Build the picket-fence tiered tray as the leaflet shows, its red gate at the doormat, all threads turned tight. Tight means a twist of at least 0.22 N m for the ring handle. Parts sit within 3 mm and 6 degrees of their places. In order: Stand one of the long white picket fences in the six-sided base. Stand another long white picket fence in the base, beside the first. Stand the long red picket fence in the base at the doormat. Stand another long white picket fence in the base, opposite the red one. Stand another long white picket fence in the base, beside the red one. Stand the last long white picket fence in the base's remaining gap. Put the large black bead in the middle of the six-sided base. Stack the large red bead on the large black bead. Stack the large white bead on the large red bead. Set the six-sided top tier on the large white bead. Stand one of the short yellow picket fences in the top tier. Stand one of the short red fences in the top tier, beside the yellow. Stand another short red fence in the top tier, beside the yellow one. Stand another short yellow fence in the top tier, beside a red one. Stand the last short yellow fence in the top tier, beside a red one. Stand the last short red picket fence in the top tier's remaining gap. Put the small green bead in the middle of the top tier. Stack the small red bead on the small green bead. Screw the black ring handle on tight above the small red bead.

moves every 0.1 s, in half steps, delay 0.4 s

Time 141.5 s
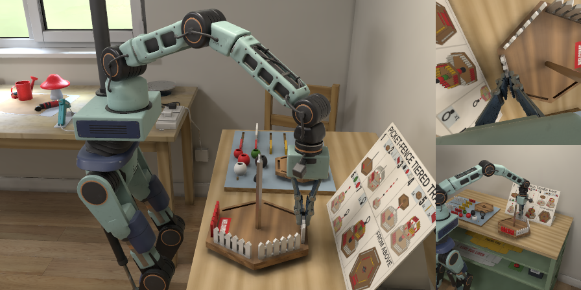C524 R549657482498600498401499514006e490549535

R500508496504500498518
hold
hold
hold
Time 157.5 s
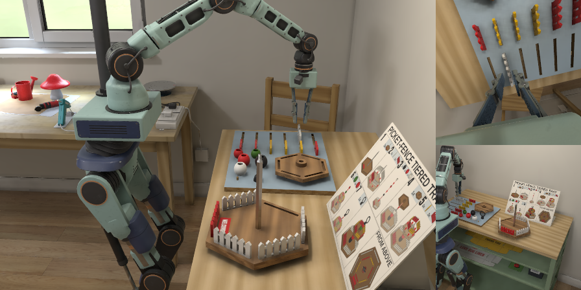C524 R573650638500600499400500510024e500539613

hold
hold
R500514498e506508494
R500530496e510516495
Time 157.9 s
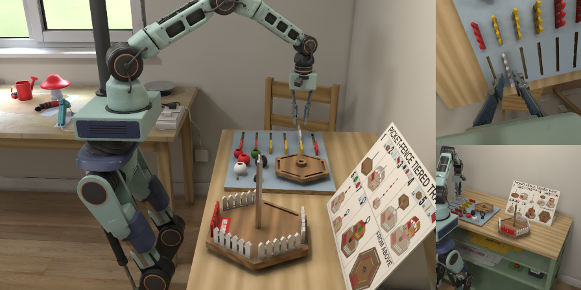C524 R574651638500600500400500509024e501539613

R500544498e512522501
R498546500e512524505
R498536500e508518503
R500522500500502500500e506512502
R500510500e504506500
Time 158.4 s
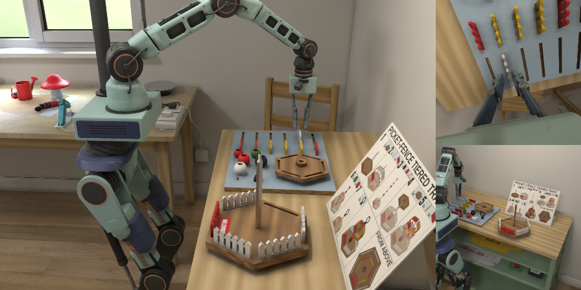C524 R574656637500600500400500509024e502541612

R500506500
hold
hold
R500500500500500500476
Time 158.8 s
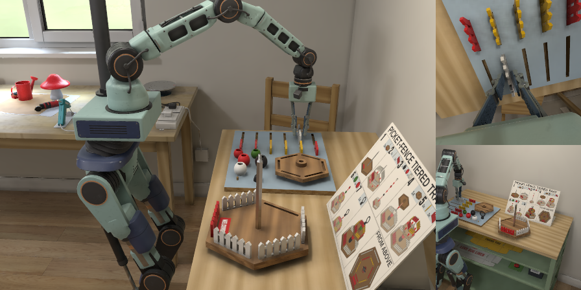C524 R574662637500600500401500510024e504545613

hold
hold
hold
hold
hold
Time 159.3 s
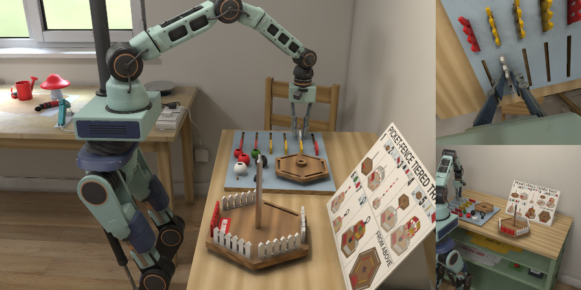C524 R574663637500600500401500510021e504545613

hold
hold
R500478500
R498454496500498500500
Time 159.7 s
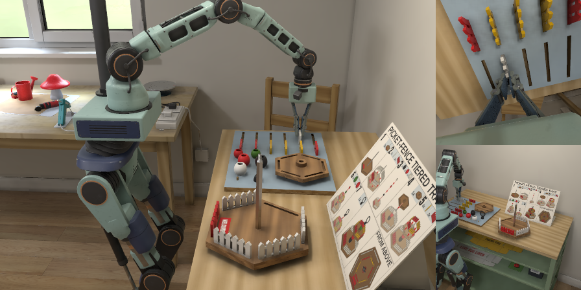C524 R574663637500600500401500510006e504546613

R495430482500494500500
R490420463500492500500
R484428435498486500500
R478452412498482500500
R474474402500478500500
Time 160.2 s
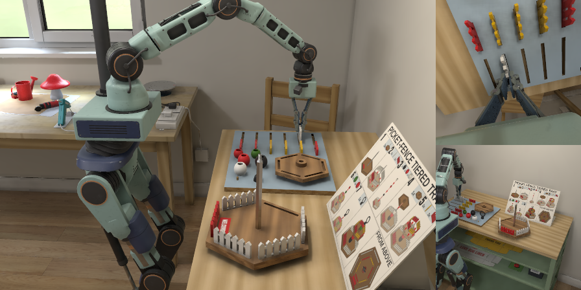C524 R573657637500600500400500509006e503542612

R472490400500478502500
R472500398498476502500
R473504394498476500500
R473506394498476500500e484480439
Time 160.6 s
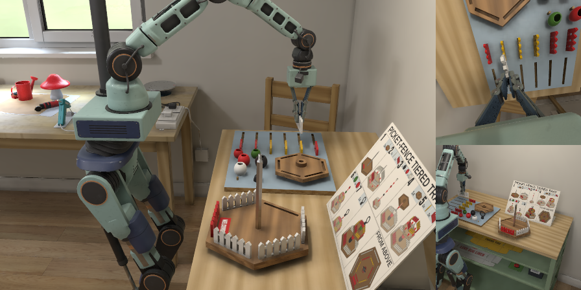C524 R569643621501600500400501497006e496529604

R473506396498478500500
R473506396498478500500
R472504398498478500500
R473506396498476500500
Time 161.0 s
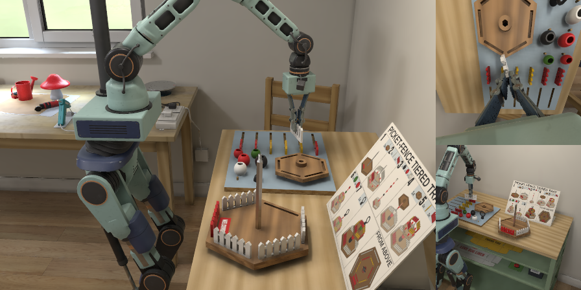C524 R563643599501600499402501480006e492522592

R473506394498476500500
R473506396498478500500
R472506398498478500500
R474506398498476500500
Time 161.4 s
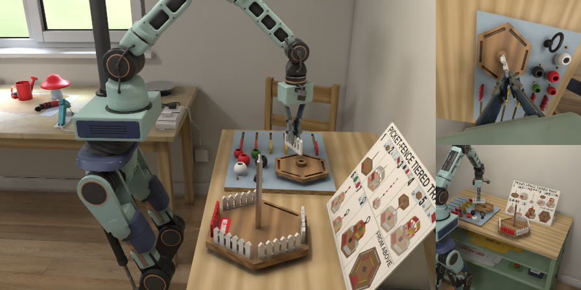C524 R557644576501600499407501463006e489519579

R475506396498476500500e480506439
R473506396498476500500
R473506396498478500500
R473506396498478500500
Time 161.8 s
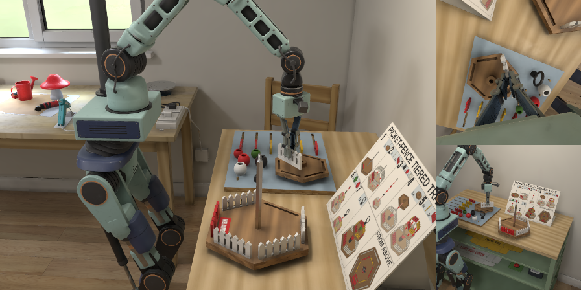C524 R551646557502600498414501449006e485518567

R472510398498478500500
R476512406498478498500
R479514420498482498500
R486516443498488500500
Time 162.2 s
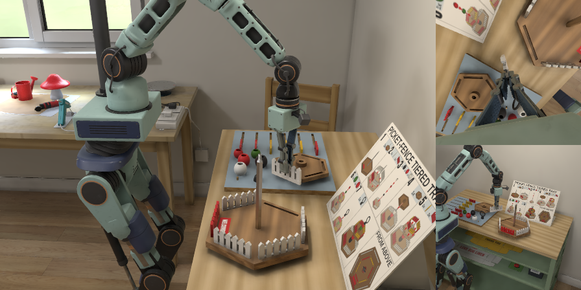C524 R545647531502600498426500433006e480519554

R490520463498492500500
R495520482
R498516494
R500510500
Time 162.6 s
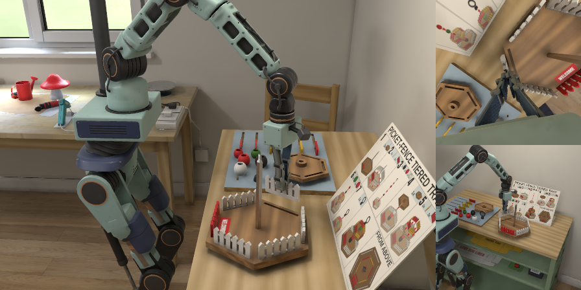C524 R540649514503600498436501423006e476523543

hold
R500502500
hold
hold
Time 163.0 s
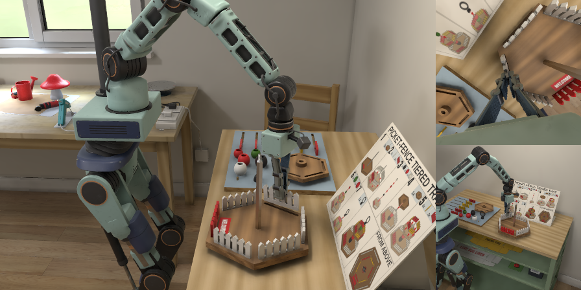C524 R539654509503600497438500421006e477526540

R500500500500498500500
hold
hold
hold
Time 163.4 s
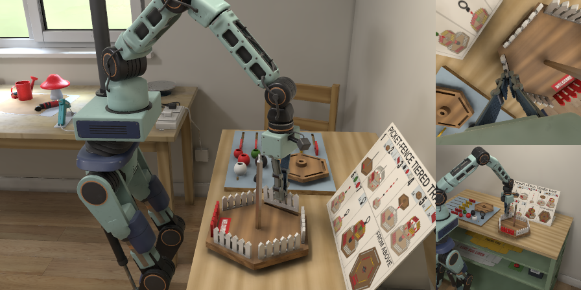C524 R539654509503600497438500421006e477527540

R502504500500500502500
R504508500500500506500
R504510498
R502510498
R498508500
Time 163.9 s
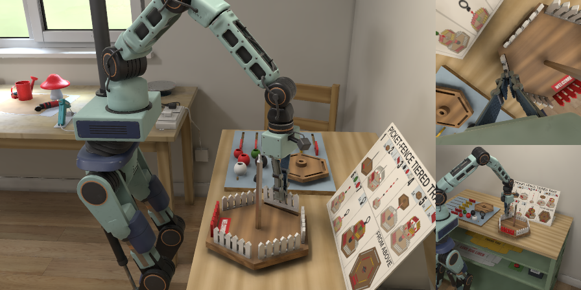C524 R539654509503600497439500421006e477527540

R496504504
R498504504502500502500
R500506500504500504500
R502510500504500504500
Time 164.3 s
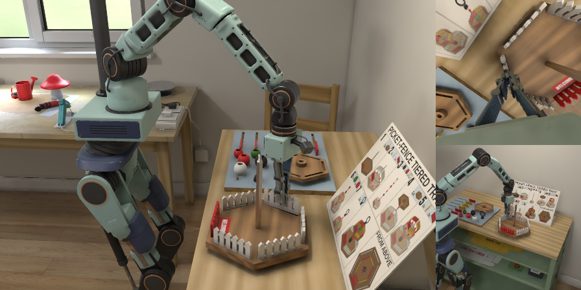C524 R539656509501600497439498421006e479529540

R502512500502500502518
R500506500502500502500
R500502500
hold
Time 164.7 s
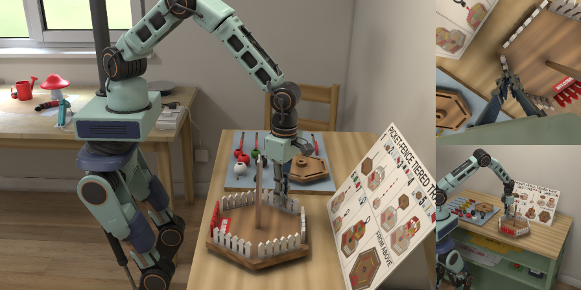C524 R539657509499600498439498421006e480530539

hold
hold
hold
hold
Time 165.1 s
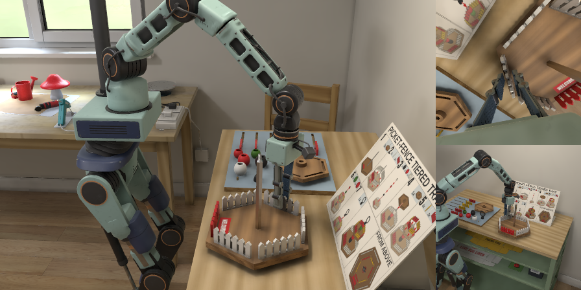C524 R539659509497600500439498421024e481532538

hold
hold
hold
hold
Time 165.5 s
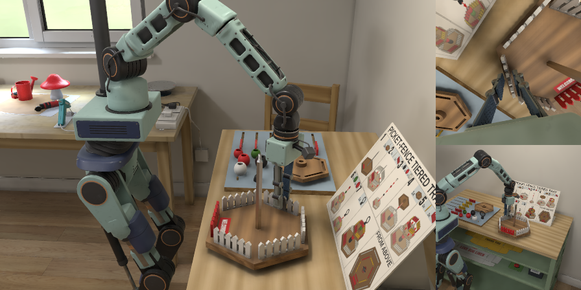C524 R539659509497600500439498421024e481532538

hold
hold
hold
hold
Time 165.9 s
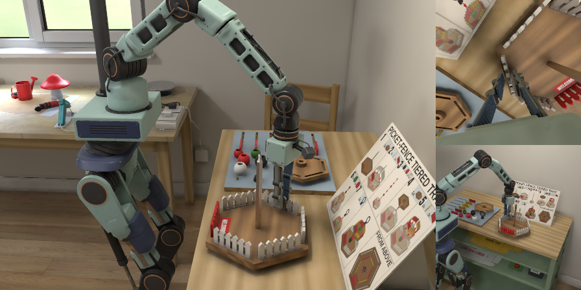C524 R539659509498600500439498421024e481532538

R500496500
R500478500
R502456502
R503430508498506500500
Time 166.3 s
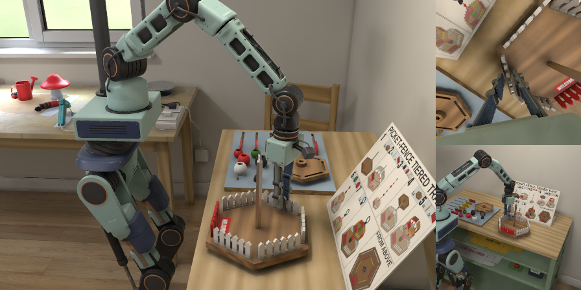C524 R539659509498600500439498421024e481532538

R503420520494516502529e480452533
R504436534492526501500e489456543
R503462542490532501500
R503486546488536503500
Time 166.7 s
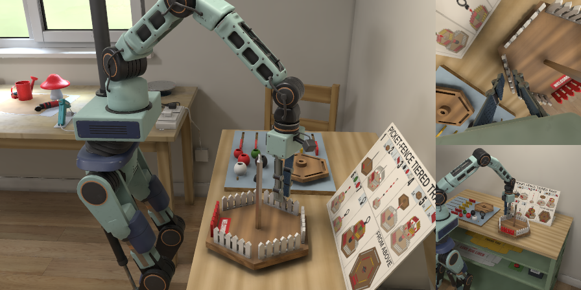C524 R539652509498600499439498421024e479529539

R505498548488538503500
R503504548488536501500
R503506546488536501500
R503506546488536501500
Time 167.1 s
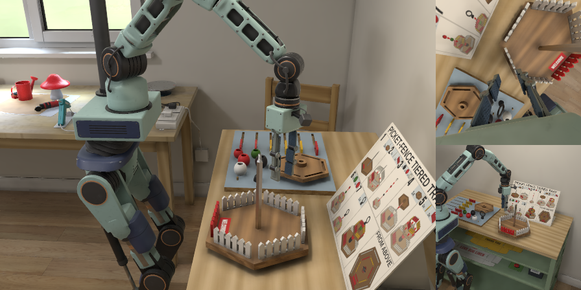C524 R540640516496600493424493435051e477520549

R503506548488538503500
R501506546488536503500
R501506546488536501500
R503506548488536501500
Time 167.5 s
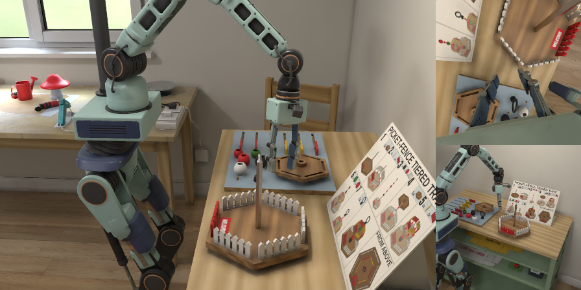C524 R541641525493599486411488456053e481517560

R503506548488536501500
R503506548488536501500
R503506546488538503500
R503506546488538503500
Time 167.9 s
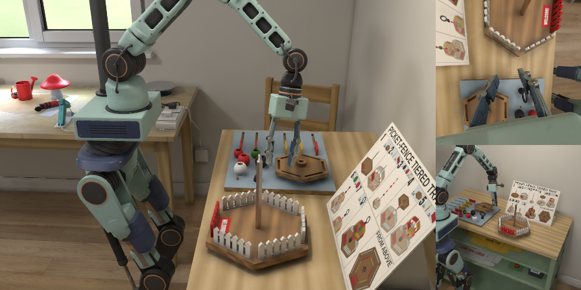C524 R541642537486597479402483487053e486518571

R503506546488536501500e518518531
R501504548488536501500
R501504546488536501500
R503506548488536501500
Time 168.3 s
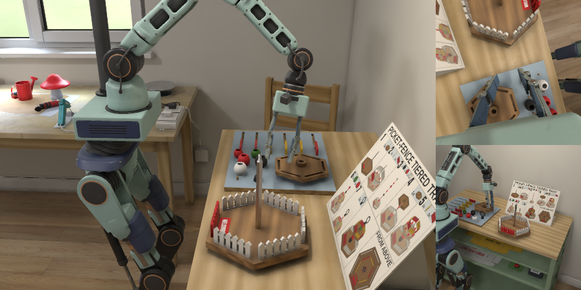C524 R542643547478594474403482517053e491521581

R503506548488536501500
R503506548488536503500
R503506548488536503500
R503506548488536501500
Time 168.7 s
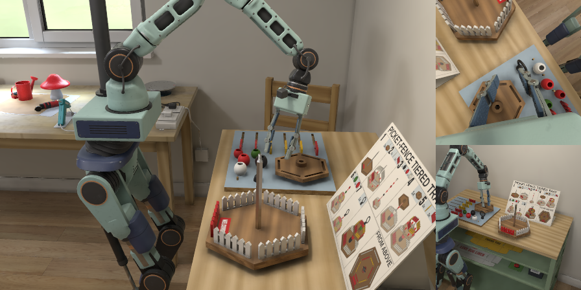C524 R543644557470592473411485544053e495525588

R501506548490536501500
R501508546490536501500
R499512544488536501500
R495516542488534501500
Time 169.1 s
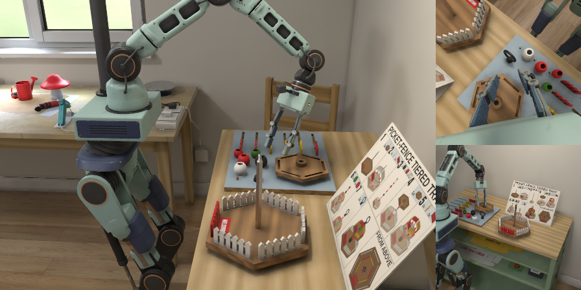C524 R544646568462588473427489567053e499531595

R494520534490530501500
R488526523494522502500
R485530513496514500500
R486524503498508500500
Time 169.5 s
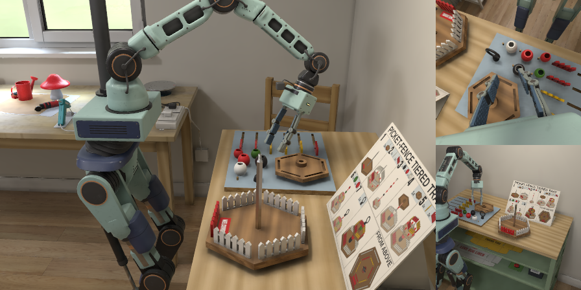C524 R544648578454586477448496585053e503537601

R490518499
R494512498
hold
hold
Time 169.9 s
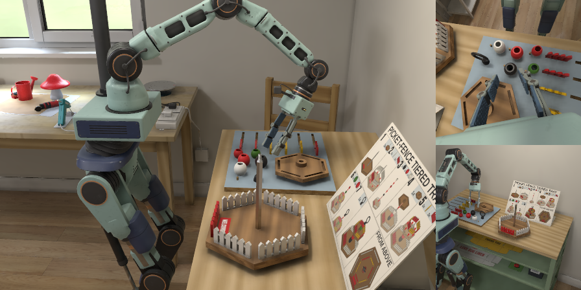C524 R541653582451585479461500592053e504542604

R500500500
hold
hold
R492510499
R480522501
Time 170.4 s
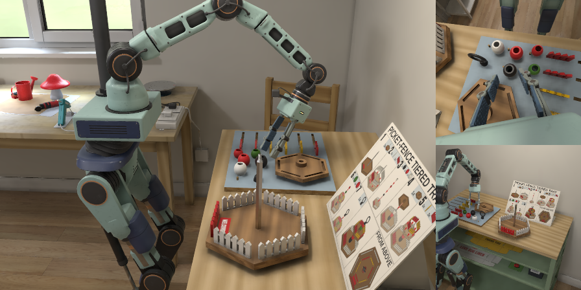C524 R540655582450584480462500592053e505543604

R474534498500500498500
R476536494
R480530495
R488518497
R494508498
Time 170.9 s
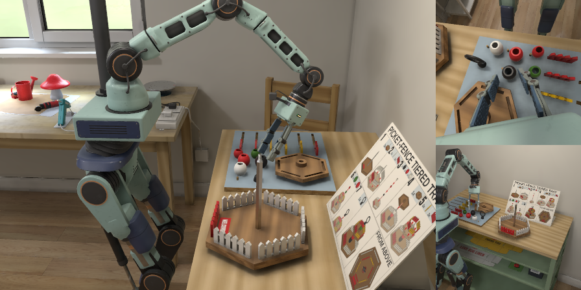C524 R537658582451585480462500592053e505543604

R498504498
hold
hold
R500500500498500500476
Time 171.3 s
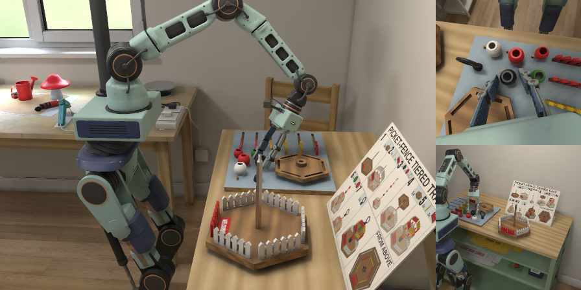C524 R533664581451585480462500592053e505543605

hold
R500500502500500500500
hold
hold
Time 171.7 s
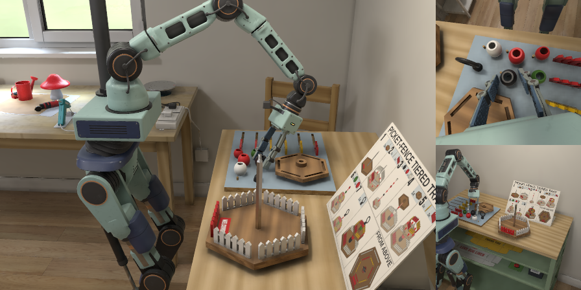C524 R533664581451585480462500592053e505544604

hold
hold
hold
R500478498e495484492
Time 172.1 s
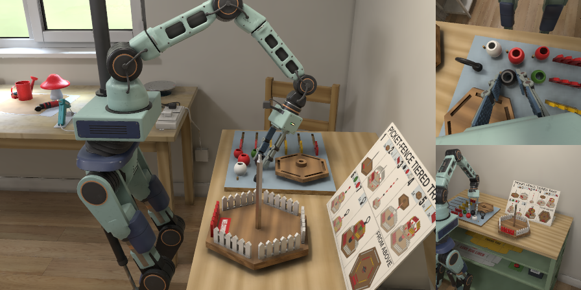C524 R533664581451585480462500592039e505544605

R500452494e485468489
R499426480500496500500e475452488
R496412462500492502500
R494408441500488502500
R491418427500484502500
R492430413500482500500
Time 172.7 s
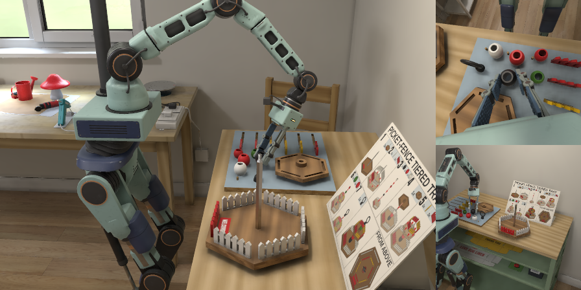C524 R533659580452585480462500592038e503540604

R492440405500480500500
R490448399498478502500
R490452399498478500500
R490454401498478500500
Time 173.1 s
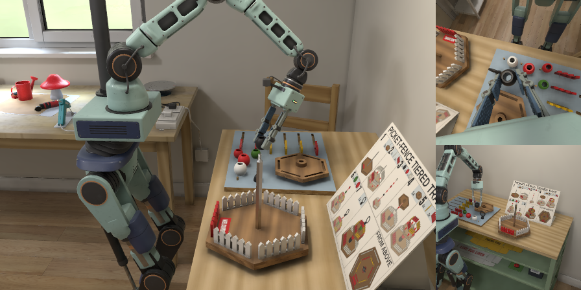C524 R532643571453585476455500590038e496528599

R489452397498478500500
R490452399500478500500e474474460
R490452399500478500500
R491452397498478500500
